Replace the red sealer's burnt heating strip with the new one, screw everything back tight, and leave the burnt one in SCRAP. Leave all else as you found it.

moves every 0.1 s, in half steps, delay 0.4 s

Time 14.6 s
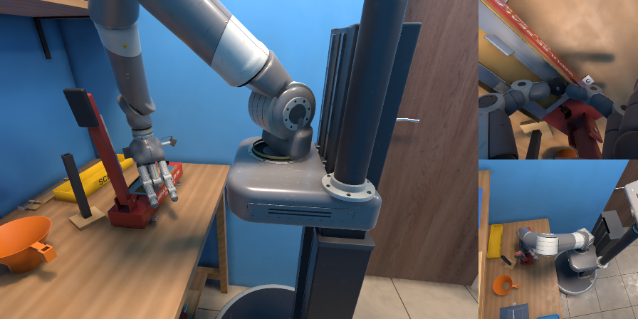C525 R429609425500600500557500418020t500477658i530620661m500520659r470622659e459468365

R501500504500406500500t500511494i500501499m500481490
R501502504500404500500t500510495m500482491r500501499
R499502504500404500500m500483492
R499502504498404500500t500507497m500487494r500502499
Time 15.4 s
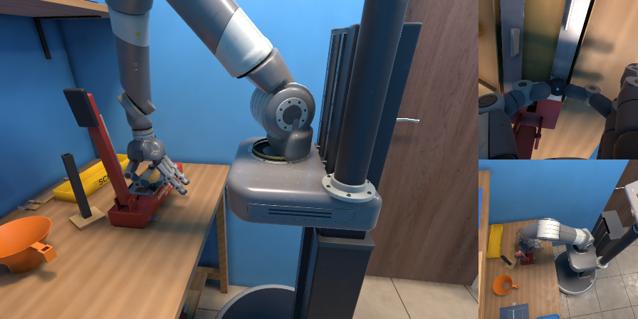C525 R430609425500600500599500513019t500477657i530604673m500519659r470604673e465460380

R500502500500550500500
R502500498500590500500t500498500m500502500
R502500498500606500500i500506496m500502500r500502498
R500500498500608500500i500507495r500509494
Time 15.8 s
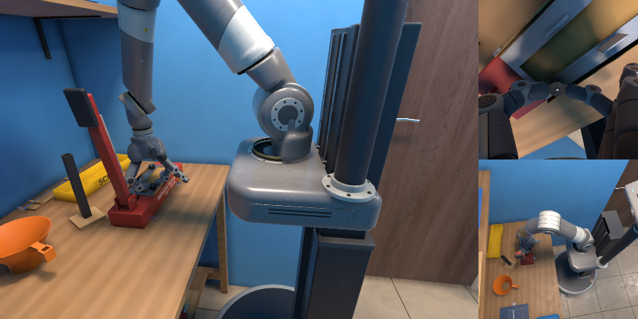C525 R430609426500600500576500565021t500476657i530603674m500520660r470606672e467457387

R500500498500608500500i500513491
R500500498500608500500t500505501i500521484m500496501r500517487e483522455
R500500498500608500500
R500500500500600500500m500495500
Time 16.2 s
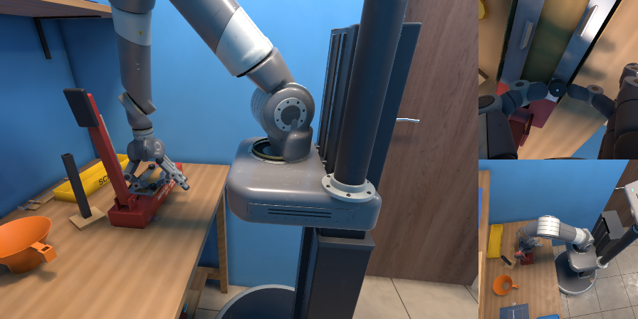C525 R430609426500600500597500525026t500474657i530603674m500523660r470606672e464460380

R498500500500558500500t500499500m500499499
R500502500500506500500t500505497i500499500m500489494r500499500
R500502502500458500500t500512493i500495504m500479488r500496503
R500500502502428500500t500515491i500492507m500475485r500492506
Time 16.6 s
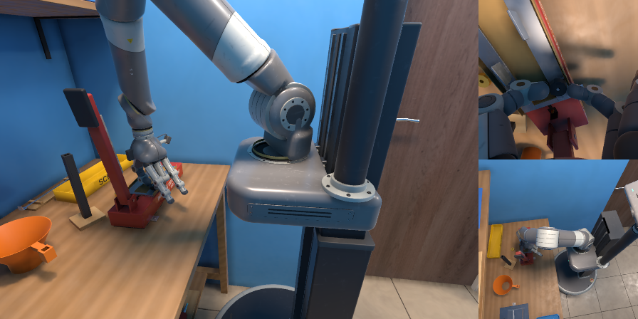C525 R430609425500600500577500436022t500476658i530619662m500522660r470621660e460465370

R500498502500416500500t500513493i500493506m500478488r500493505
R500500502500412500500i500494504m500478489r500495503
R500500502500412500500t500512494i500494504m500480490r500498501
R500500502500414500500t500511495m500482491r500501499
